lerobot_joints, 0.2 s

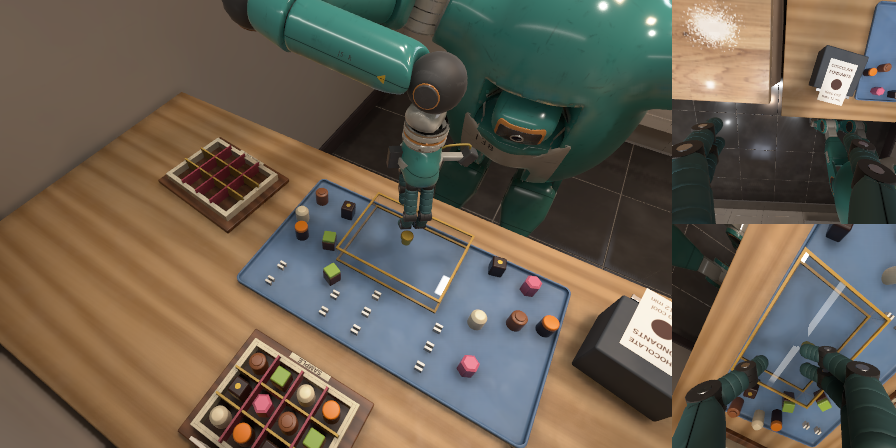R joints 122 63 -80 127 99 -83 55, 396 -99 94, 3 -1 -100, 81 58 2, 34, tips 0 -26 145, 12 25 146, -12 25 146. L joints 114 119 -53 110 -61 115 -62, 341 440 295, 0 0 -100, 0 -100 0, 126, tips 0 75 145, 12 -74 147, -12 -74 147. Torso joints 365. Base. Camera 816 25 614, -51 -32 -80, -52 85 -1
{"right_j1.pos": 122.1, "right_j2.pos": 62.7, "right_j3.pos": -80.4, "right_j4.pos": 127.2, "right_j5.pos": 98.8, "right_j6.pos": -83.5, "right_j7.pos": 55.3, "right_grip.pos": 27, "right_thumb_x.pos": 0.0, "right_thumb_y.pos": -25.8, "right_thumb_z.pos": 145.3, "right_index_x.pos": 11.5, "right_index_y.pos": 25.1, "right_index_z.pos": 146.2, "right_middle_x.pos": -11.5, "right_middle_y.pos": 24.9, "right_middle_z.pos": 146.5, "left_j1.pos": 114.4, "left_j2.pos": 118.6, "left_j3.pos": -53.3, "left_j4.pos": 110.1, "left_j5.pos": -60.7, "left_j6.pos": 115.2, "left_j7.pos": -61.8, "left_grip.pos": 100, "left_thumb_x.pos": 0.0, "left_thumb_y.pos": 75.1, "left_thumb_z.pos": 145.4, "left_index_x.pos": 11.5, "left_index_y.pos": -74.1, "left_index_z.pos": 146.5, "left_middle_x.pos": -11.5, "left_middle_y.pos": -74.1, "left_middle_z.pos": 146.5, "t1.pos": 365.5, "forward.pos": 0.0, "left.pos": 0.0, "turn_left.pos": 0.0}

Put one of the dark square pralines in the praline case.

{"right_j1.pos": 123.4, "right_j2.pos": 52.1, "right_j3.pos": -80.6, "right_j4.pos": 122.2, "right_j5.pos": 98.5, "right_j6.pos": -83.2, "right_j7.pos": 67.0, "right_grip.pos": 27, "right_thumb_x.pos": 0.0, "right_thumb_y.pos": -25.9, "right_thumb_z.pos": 145.2, "right_index_x.pos": 11.5, "right_index_y.pos": 25.2, "right_index_z.pos": 146.1, "right_middle_x.pos": -11.5, "right_middle_y.pos": 24.6, "right_middle_z.pos": 146.4, "left_j1.pos": 114.3, "left_j2.pos": 118.7, "left_j3.pos": -53.5, "left_j4.pos": 110.1, "left_j5.pos": -60.7, "left_j6.pos": 115.0, "left_j7.pos": -61.9, "left_grip.pos": 100, "left_thumb_x.pos": 0.0, "left_thumb_y.pos": 75.1, "left_thumb_z.pos": 145.4, "left_index_x.pos": 11.5, "left_index_y.pos": -74.1, "left_index_z.pos": 146.5, "left_middle_x.pos": -11.5, "left_middle_y.pos": -74.1, "left_middle_z.pos": 146.5, "t1.pos": 366.2, "forward.pos": -0.1, "left.pos": -0.1, "turn_left.pos": 0.0}
